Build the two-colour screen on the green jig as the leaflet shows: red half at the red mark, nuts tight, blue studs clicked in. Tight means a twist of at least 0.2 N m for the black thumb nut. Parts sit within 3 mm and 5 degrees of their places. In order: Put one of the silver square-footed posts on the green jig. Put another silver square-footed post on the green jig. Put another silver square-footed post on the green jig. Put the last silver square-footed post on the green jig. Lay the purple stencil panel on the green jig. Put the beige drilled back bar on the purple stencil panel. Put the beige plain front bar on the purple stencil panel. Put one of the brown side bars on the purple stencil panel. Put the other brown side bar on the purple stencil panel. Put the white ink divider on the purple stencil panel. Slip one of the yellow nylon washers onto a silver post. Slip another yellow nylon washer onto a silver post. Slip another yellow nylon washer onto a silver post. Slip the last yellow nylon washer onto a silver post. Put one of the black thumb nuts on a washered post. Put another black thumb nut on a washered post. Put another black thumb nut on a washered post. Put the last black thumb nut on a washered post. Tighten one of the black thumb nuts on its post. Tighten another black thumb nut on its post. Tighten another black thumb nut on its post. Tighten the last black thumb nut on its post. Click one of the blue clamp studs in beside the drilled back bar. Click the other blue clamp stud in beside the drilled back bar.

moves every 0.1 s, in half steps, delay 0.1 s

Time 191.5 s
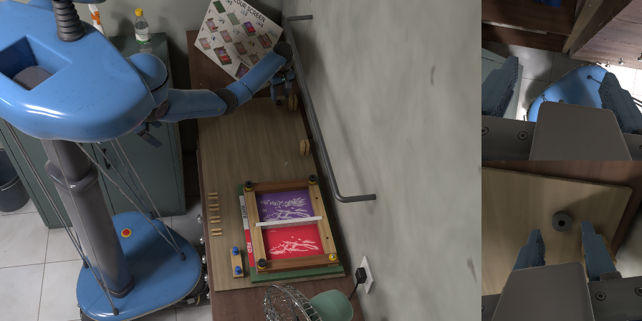C551 R540878635500600501589500546044e486827576 L421892595557582508513500401094e309856583

R498532503498478499500
R499534502500486500500
R500530500
R500516500
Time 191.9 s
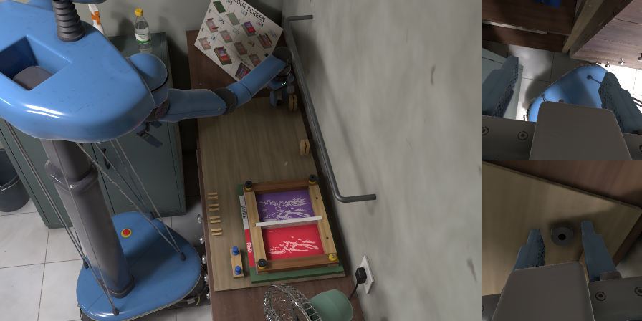C551 R539885636500600500582500557044e486827577 L421892595557582508513500401094e309856583

R500504500
hold
R500500500500500500475
hold
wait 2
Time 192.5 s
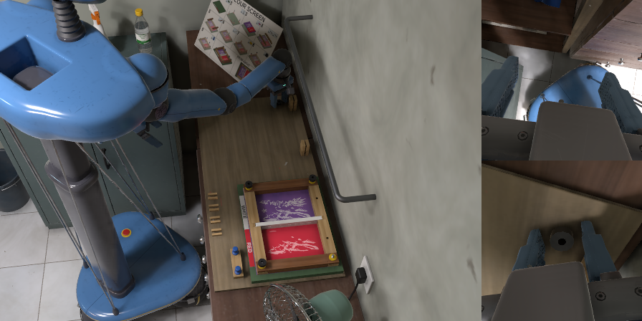C551 R540886636500600500582500557044e486826577 L421892595557582508513500401094e309856583

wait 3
R500500500500500500494
hold
hold
R500472500
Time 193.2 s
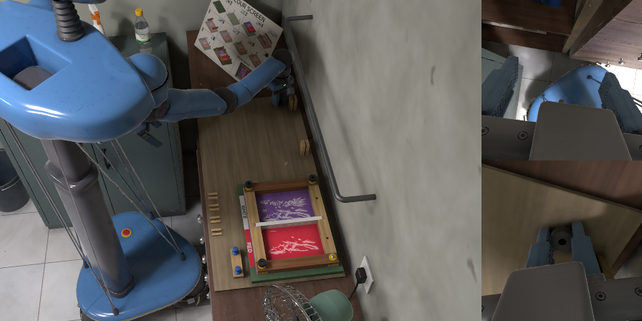C551 R540886636500600500583500557024e486826577 L421892595557582508513500401094e309856583

R500442497
R503420490501500498500
R505414476502500497500
R512442445505500493500
